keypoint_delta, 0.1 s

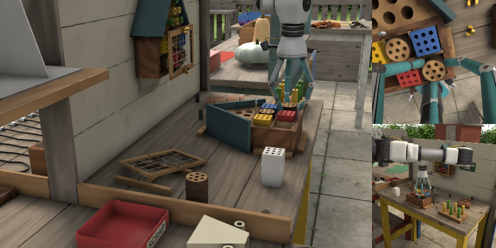R 288 368 1166, 1 100 1, 91 -1 42, 39, tips 0 -26 199, 23 13 199, -22 13 199. Base. Camera 1310, -1 34 94, 100 2 0

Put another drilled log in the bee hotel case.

R501508500512499507486500494t500516496i478489492m520487492 B500500500
